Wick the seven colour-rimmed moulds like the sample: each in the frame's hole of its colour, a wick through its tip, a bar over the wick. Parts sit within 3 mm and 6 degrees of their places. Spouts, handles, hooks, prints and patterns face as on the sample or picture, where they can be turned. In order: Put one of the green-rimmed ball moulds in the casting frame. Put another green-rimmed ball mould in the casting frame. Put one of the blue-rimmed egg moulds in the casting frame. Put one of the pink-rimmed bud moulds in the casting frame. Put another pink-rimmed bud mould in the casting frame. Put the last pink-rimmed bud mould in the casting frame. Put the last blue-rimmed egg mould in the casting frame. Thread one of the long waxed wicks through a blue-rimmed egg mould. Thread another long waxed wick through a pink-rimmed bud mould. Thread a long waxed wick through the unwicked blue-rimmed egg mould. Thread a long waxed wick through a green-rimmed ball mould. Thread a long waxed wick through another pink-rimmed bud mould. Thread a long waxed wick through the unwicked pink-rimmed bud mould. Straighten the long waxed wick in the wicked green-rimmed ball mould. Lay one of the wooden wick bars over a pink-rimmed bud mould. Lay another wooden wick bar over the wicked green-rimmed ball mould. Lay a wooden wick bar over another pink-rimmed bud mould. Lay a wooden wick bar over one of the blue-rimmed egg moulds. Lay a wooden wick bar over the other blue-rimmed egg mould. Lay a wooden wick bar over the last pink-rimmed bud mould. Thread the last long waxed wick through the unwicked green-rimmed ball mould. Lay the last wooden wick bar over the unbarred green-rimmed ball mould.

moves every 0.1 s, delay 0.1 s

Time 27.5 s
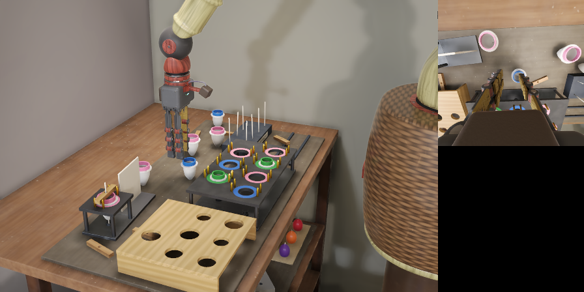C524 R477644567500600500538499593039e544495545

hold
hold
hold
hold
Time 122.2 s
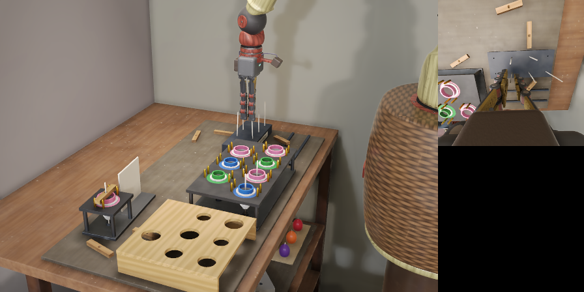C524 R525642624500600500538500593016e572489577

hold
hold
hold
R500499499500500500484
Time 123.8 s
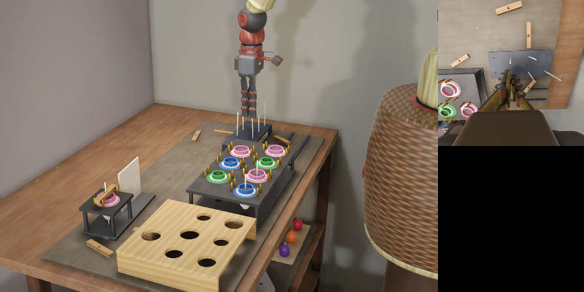C524 R525639624500600501537499593001e572488576

R493459473
R489465458
R487472449
R486477446
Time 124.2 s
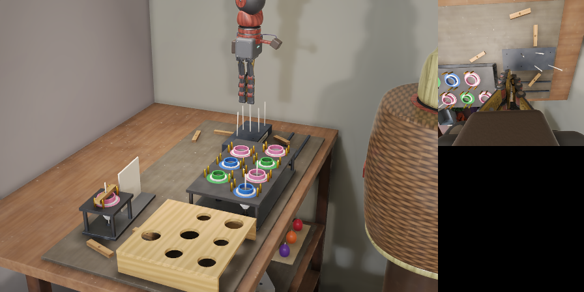C524 R522624612499600501538500593001e575477567

R486480445
R486483444
R486486444
R486490444
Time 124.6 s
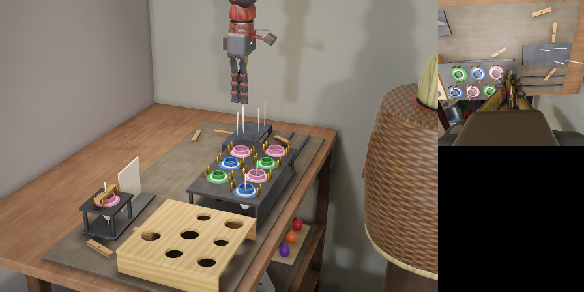C524 R516617590500600501538499593001e575468553

R487495449
R489499456
R492504471
R496508484499500500500
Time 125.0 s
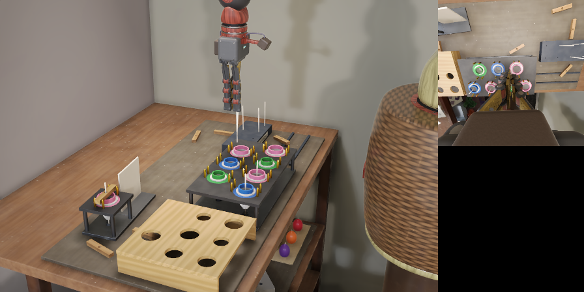C524 R511616570500600501538499593001e574465542

hold
R501502500
hold
hold
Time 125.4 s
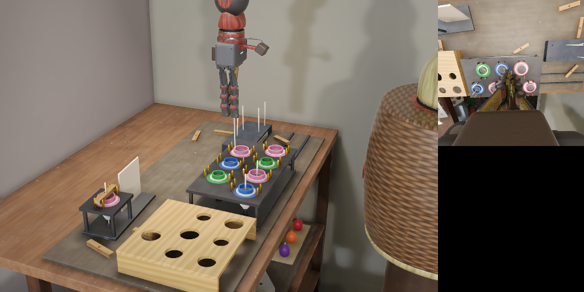C524 R510618568500600500538500593001e572467541

hold
hold
hold
R502499501
hold
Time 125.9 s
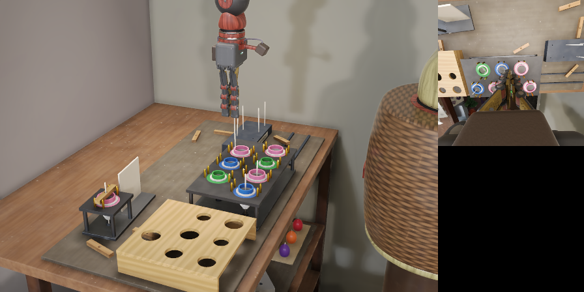C524 R510618567500600500538500593001e572467541

hold
hold
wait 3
R500500495
R499502488501500502500
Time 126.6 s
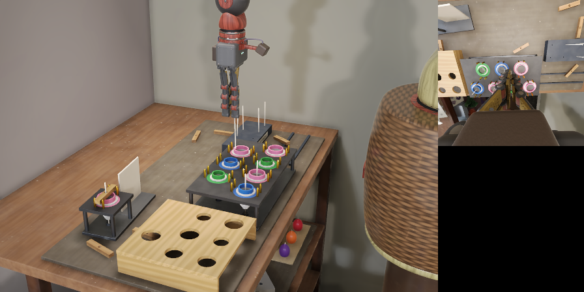C524 R511618568500600500538500593001e572467541

R497507480501500503500
R496511476501500503500
R497520482501500502500
R498528491
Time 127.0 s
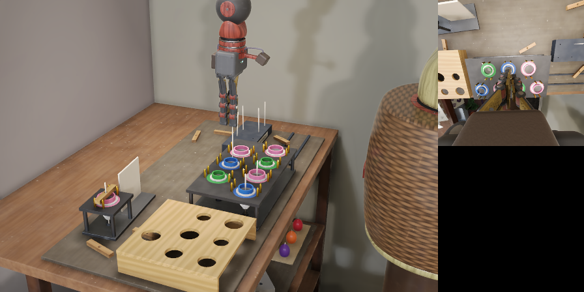C524 R509622559497600502538500593001e571467538

R501528499
R501522502
R502515501
R503513500500500501500
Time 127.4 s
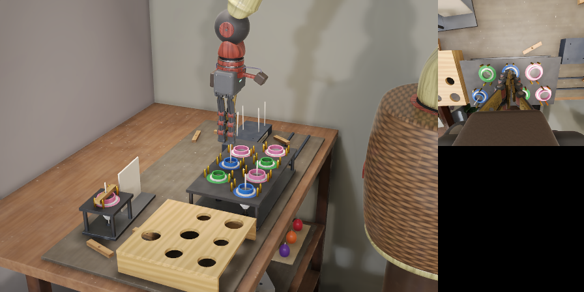C524 R508633559497600502538500593001e565474539

R502513500
R501515500
R501514500
R501513501
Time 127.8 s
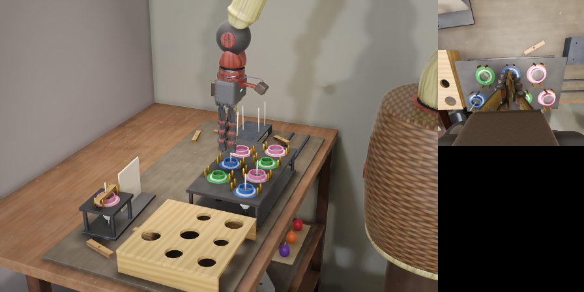C524 R509639558496600502538500593001e562478540

R501507501
hold
R502501500
hold
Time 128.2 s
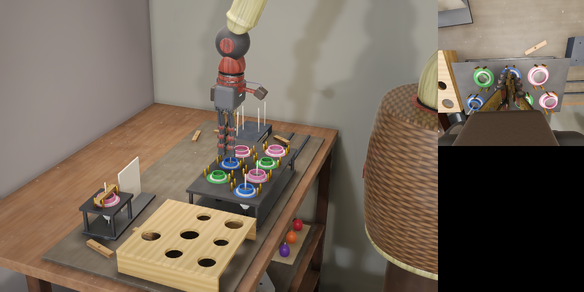C524 R508641558496600502538500593001e560480541

R501499501
hold
hold
hold
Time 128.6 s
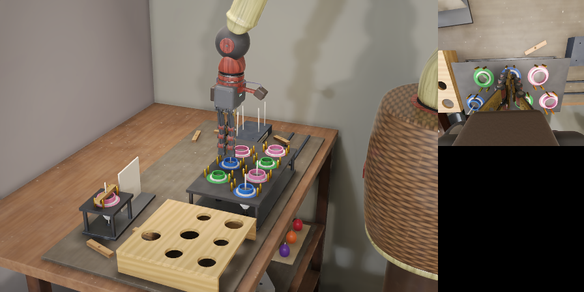C524 R508641558496600501538500593001e560480541

R502498500
R502498500500500500500
hold
R501498501
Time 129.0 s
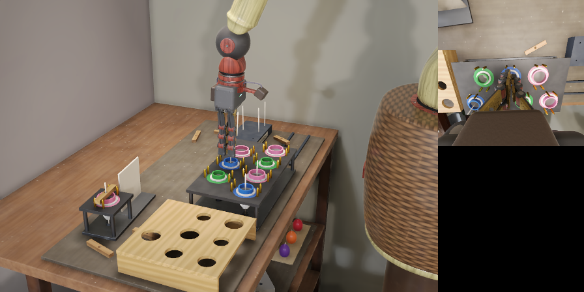C524 R508641558496600502538500593001e560480541

R501498501500500500510
hold
hold
hold
hold
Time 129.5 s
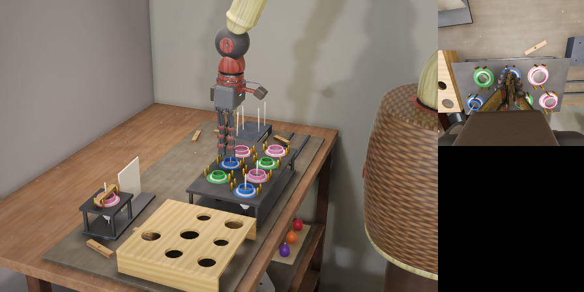C524 R508641558496600502538500593004e560480541

hold
hold
R502495500
R502490500500500501500
